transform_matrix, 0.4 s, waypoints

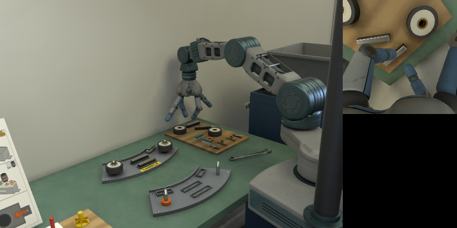R 732 -29 64, 0 0 -100, 99 15 0, 26, tips 0 -21 157, 124 0 138, 0 24 158, -124 0 138. Camera -448 787 582, 80 -49 -34, -53 -85 -4
matrix: -0.152 0.988 0.001 0.732 0.988 0.152 0.002 -0.029 0.002 0.001 -1.000 0.064; gripper: 0.026; thumb: 0.000 -0.021 0.157; index: 0.124 0.000 0.138; middle: 0.000 0.024 0.158; ring: -0.124 0.000 0.138

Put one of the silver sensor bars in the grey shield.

matrix: -0.152 0.988 0.002 0.729 0.988 0.152 0.003 -0.026 0.003 0.003 -1.000 0.032; gripper: 0.020; thumb: 0.000 -0.020 0.157; middle: 0.000 0.019 0.157; ring: -0.122 0.000 0.140
